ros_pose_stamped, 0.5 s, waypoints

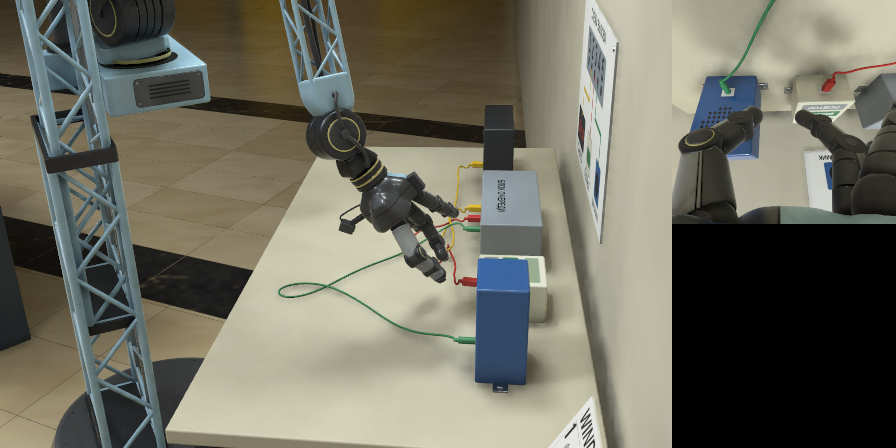R 411 -634 920, 52 -27 -81, 55 83 7, 41, tips 0 -39 176, 30 125 157, 0 25 178, -30 122 160. Base. Camera -224 -1783 1579, 33 85 -41, 92 -39 -5
pose: {position: {x: 0.4114, y: -0.6340, z: 0.9198}, orientation: {x: 0.285, y: 0.907, z: -0.055, w: 0.305}}
gripper: {position: 0.0405}
thumb: {thumb_x: 0.0000, thumb_y: -0.0393, thumb_z: 0.1762}
index: {index_x: 0.0303, index_y: 0.1247, index_z: 0.1570}
middle: {middle_x: 0.0000, middle_y: 0.0246, middle_z: 0.1781}
ring: {ring_x: -0.0303, ring_y: 0.1219, ring_z: 0.1595}
base: {forward: 0.0000, left: 0.0000, turn_left: 0.000}

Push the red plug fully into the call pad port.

pose: {position: {x: 0.4351, y: -0.6042, z: 0.9145}, orientation: {x: 0.276, y: 0.896, z: -0.079, w: 0.339}}
gripper: {position: 0.0228}
thumb: {thumb_x: 0.0000, thumb_y: -0.0286, thumb_z: 0.1761}
index: {index_x: 0.0303, index_y: 0.1247, index_z: 0.1560}
middle: {middle_x: 0.0000, middle_y: 0.0220, middle_z: 0.1782}
ring: {ring_x: -0.0303, ring_y: 0.1251, ring_z: 0.1568}
